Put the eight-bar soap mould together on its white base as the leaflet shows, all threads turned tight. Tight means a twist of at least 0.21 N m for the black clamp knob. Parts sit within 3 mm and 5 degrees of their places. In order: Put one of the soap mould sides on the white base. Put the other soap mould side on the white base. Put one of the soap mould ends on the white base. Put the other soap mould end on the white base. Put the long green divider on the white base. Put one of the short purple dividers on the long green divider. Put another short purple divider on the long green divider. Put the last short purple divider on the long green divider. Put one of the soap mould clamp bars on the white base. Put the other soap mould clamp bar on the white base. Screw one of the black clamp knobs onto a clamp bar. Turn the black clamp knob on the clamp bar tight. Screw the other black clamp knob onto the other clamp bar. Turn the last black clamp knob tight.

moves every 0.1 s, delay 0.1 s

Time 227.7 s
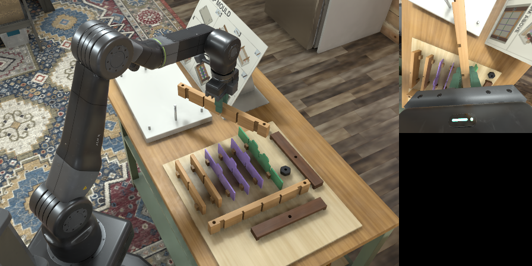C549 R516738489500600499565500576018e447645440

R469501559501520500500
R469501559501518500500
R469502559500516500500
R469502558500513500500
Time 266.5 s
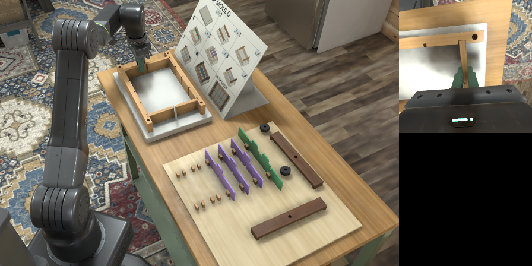C549 R447762559500600500458500591011e421670480

hold
hold
R500502502500500500513
hold
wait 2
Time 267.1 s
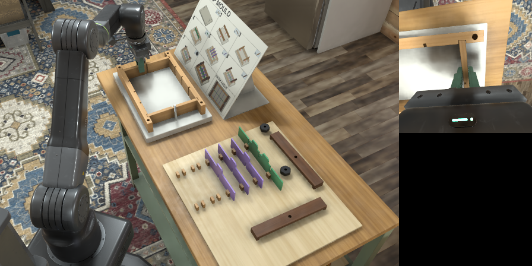C549 R447762559500600500458500591024e421670480

R499499501
R500489502
R501477501
R505463497
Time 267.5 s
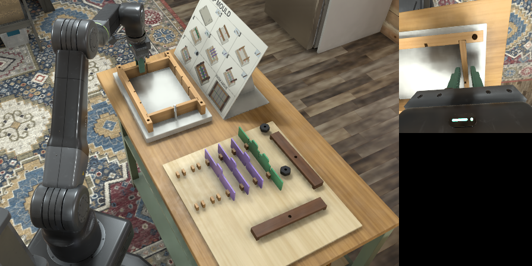C549 R447759559500600500458500591024e421668478

R512458490499501500500
R527468476499505500500
R540484463499509500500
R546495457500514500500
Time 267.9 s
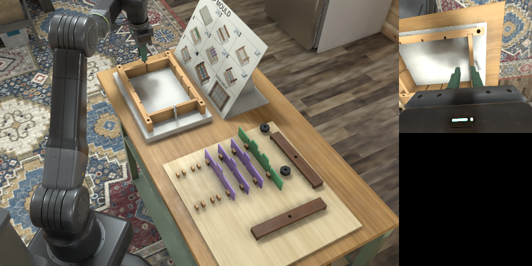C549 R453744553500600500460500592024e423661472

R546500456500519500500
R546502456500524499500
R547501456499528499500
R547501456499529500500
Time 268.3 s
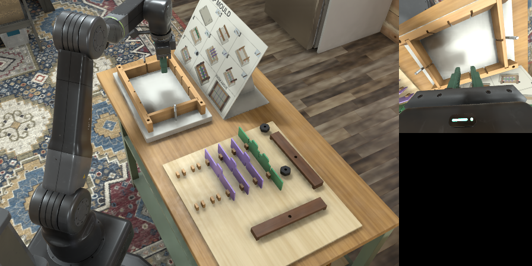C549 R476743531500600501493499600024e434651457

R547502456500529500500
R547501456500529500500
R547501456499528500500
R547502456499528500500
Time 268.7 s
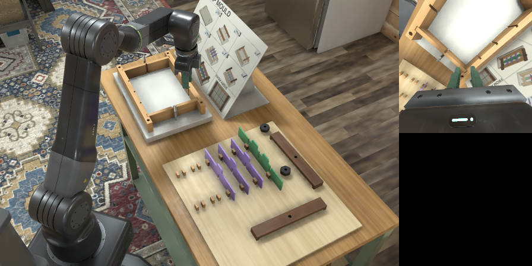C549 R497742511499600501536499593024e442648448

R546502457499529499500
R546501456499529499500
R547501456499527500500
R547501456500524500500
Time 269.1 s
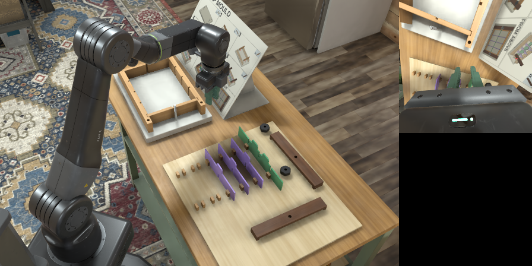C549 R518742491500600500572500569024e452647440

R546502457500521499500
R545506458499515499500
R542512461499509500500
R531518471
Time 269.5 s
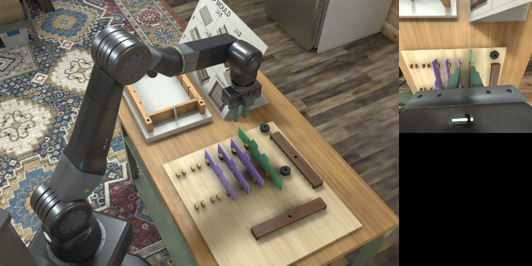C549 R538744472499600500588500547024e463650435

R519521482500501499500
R508518493
R503513498
R500507501
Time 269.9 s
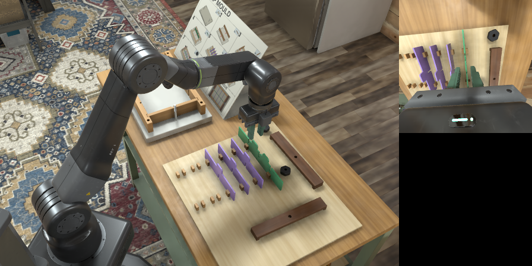C549 R545751465500600501589500545024e468653434

hold
hold
hold
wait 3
R499508501
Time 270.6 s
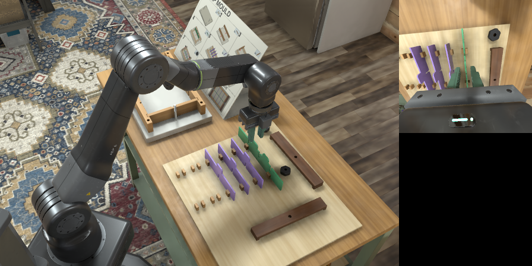C549 R546752465500600500589500545024e468653434

R499515501
R499523501
R499527501
R499522501
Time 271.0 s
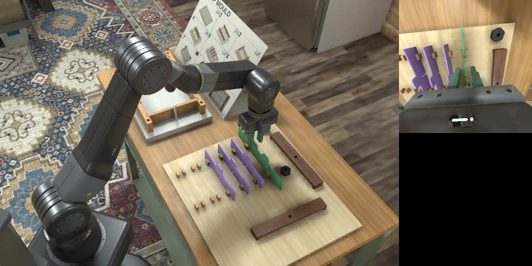C549 R545759465500600500589500545024e469655436

R500513501
R499507501
hold
hold
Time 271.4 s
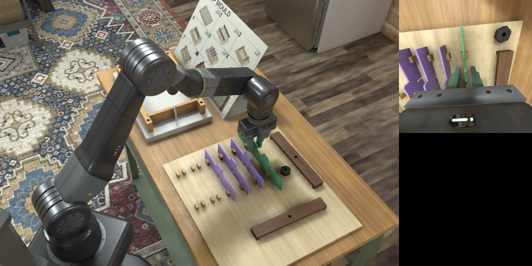C549 R545764465500600500589500545024e471657437

R499501501499500500476
hold
hold
hold
hold
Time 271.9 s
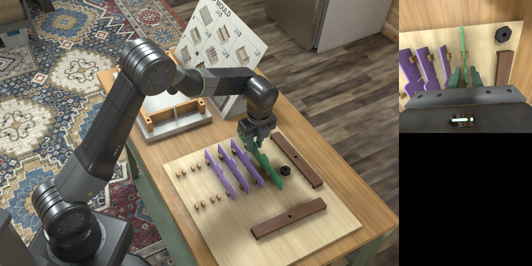C549 R545764465500600500589500545016e471657437

hold
hold
hold
R500490501
R499476502
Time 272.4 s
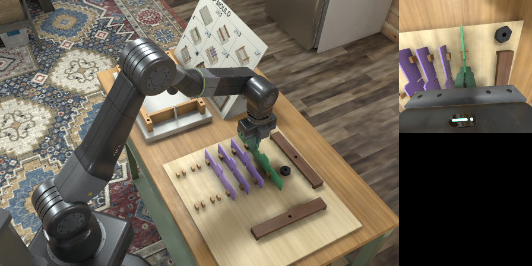C549 R545764465500600500589500545003e471656437

R498460503
R494451506
R483451516500501500500
R471458527
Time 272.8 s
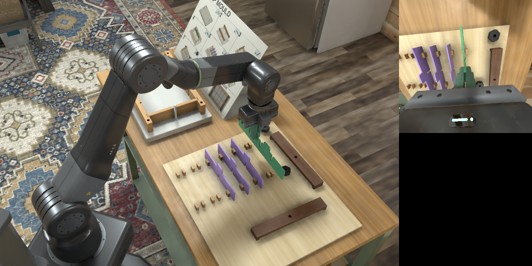C549 R544745466500600500589500545003e463650434

R460474537
R454489542
R452498544
R452501544
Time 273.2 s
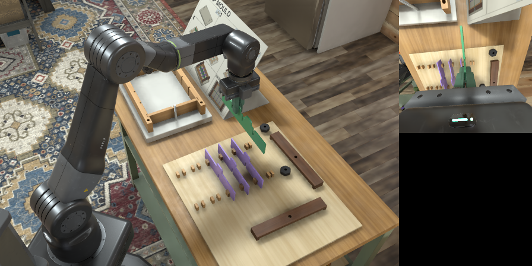C549 R526735482500600500589500545003e451645437

R452502544500501500500
R451501545
R451501545
R452502545
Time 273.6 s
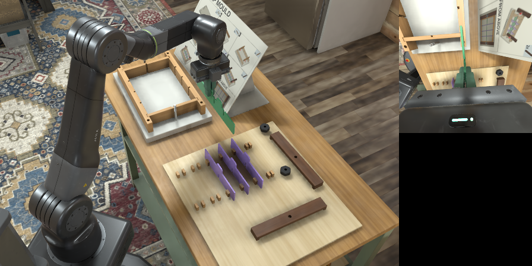C549 R508735499501600499590500544003e444645442

R452502544500501501500
R452501544
R452501544
R452503545
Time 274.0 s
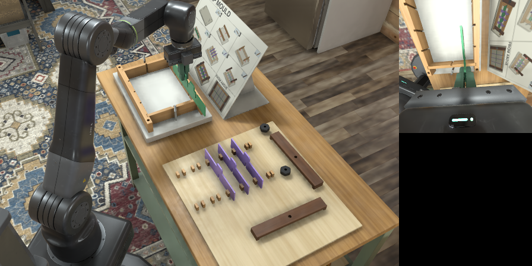C549 R487735518500600499590500543003e436647449

R453506543
R457511540
R469519529501501500500
R482525517
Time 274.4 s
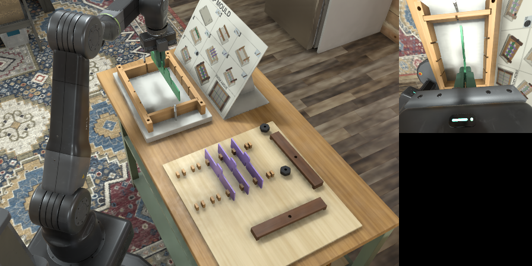C549 R465738537500600499590500543003e427653461

R493521507
R498514503
R499508501
hold
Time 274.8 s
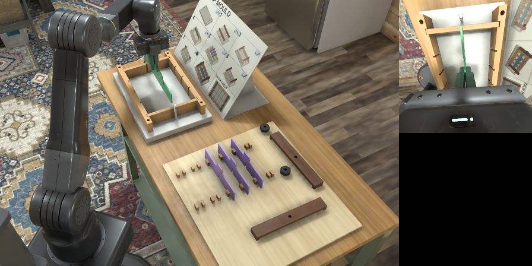C549 R462745540500600500591500542003e427655464

hold
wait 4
R499502502
R499504502
R500505501
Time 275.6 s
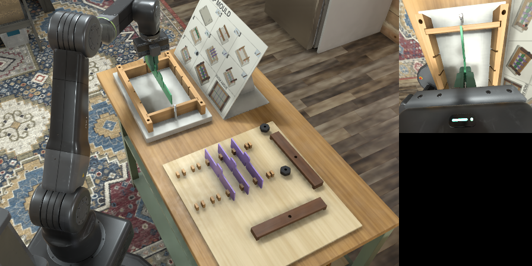C549 R462746540500600500591500542003e427655464

R500506501
R500507501
R499507501
R499507501
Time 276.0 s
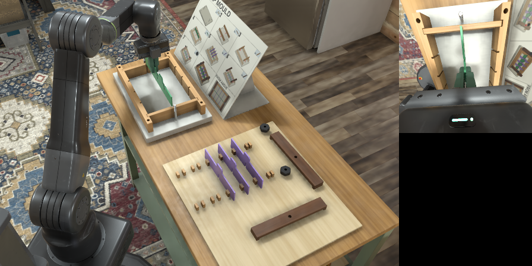C549 R462748540500600500591500542003e427655464

R499507502
R500507502
R500507501
R500507501
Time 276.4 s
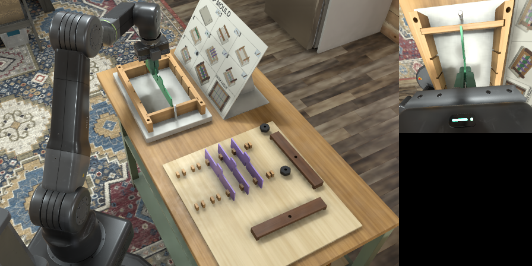C549 R462751540500600500591500542003e427656465

R499507501
R499507501
R499507501
R500507502
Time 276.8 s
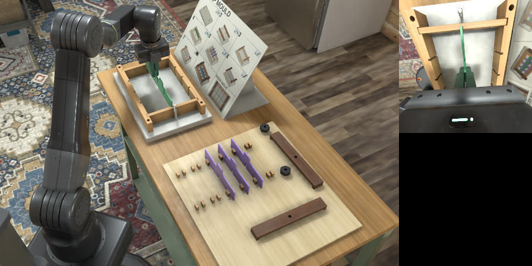C549 R462753540500600500591500542003e427656466

R500507502
R500507501
R499507501
R499507501
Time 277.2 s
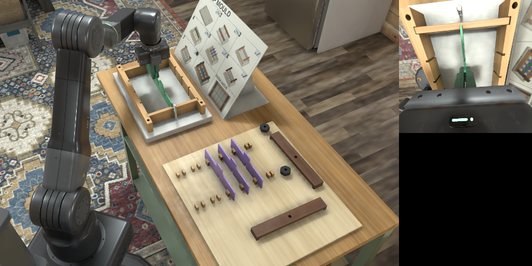C549 R462756540500600500591500542003e428657467

R499507502
R500506502
R500507501
R500507501
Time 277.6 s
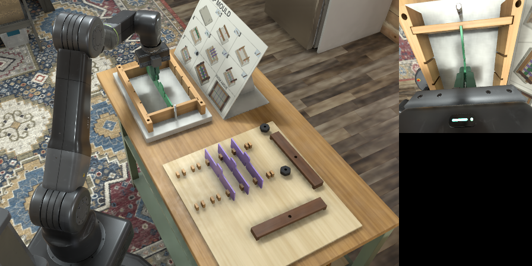C549 R462758540500600500591500542003e428658468

R499507501
R499506501
hold
hold
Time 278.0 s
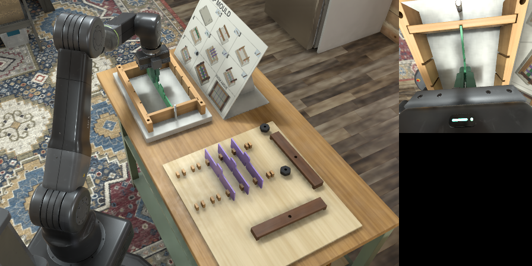C549 R462759540500600500591500542003e428659468

R500503501500500500514
hold
hold
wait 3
R499499502
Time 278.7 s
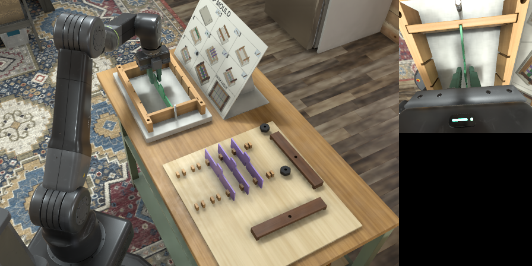C549 R462760540500600500591500542017e428659468

R499489502
R500478500500500500507
R506468491
R515463481
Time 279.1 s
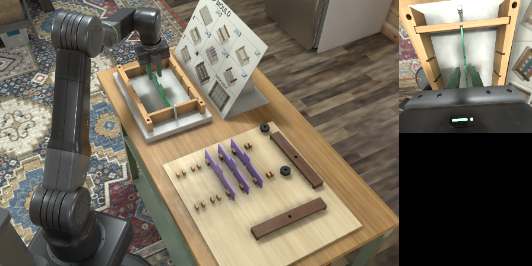C549 R463753539500600500591500542024e427657466

R526473466
R533487454499499500500
R537496449
R537500449
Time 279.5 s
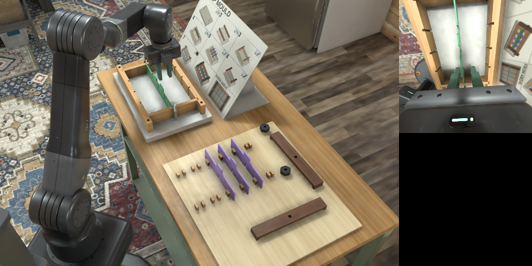C549 R477742520500600500590500543024e432646451

R537502449
R537502448499499500500
R537501448
R537501449
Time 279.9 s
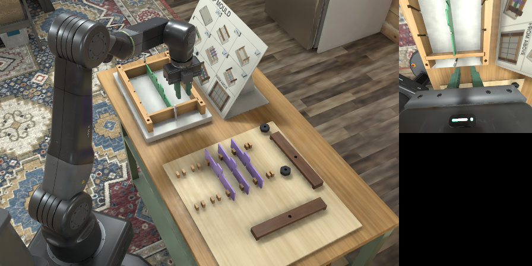C549 R493742496500600500590500544024e437642439

R537501449
R538502449500499500500
R538501448
R537502448
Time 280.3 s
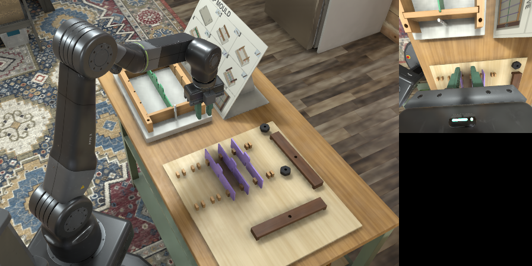C549 R510742473499600501589500545024e443639429

R536506450499500499500
R533511454
R525517466
R516521479
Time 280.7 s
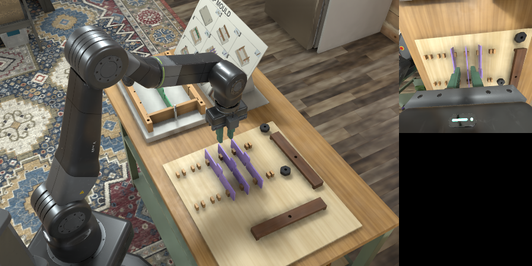C549 R524746453500600501589500545024e450640424

R508519490
R503514497
hold
R499503502
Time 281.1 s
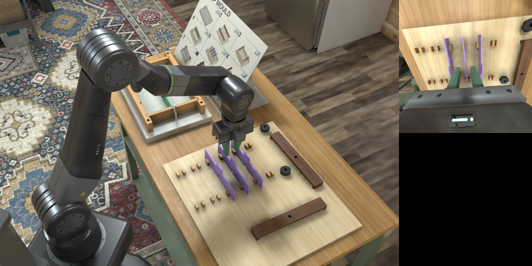C549 R526752450500600500589500545024e454642425

hold
hold
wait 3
R499508501
R499515501
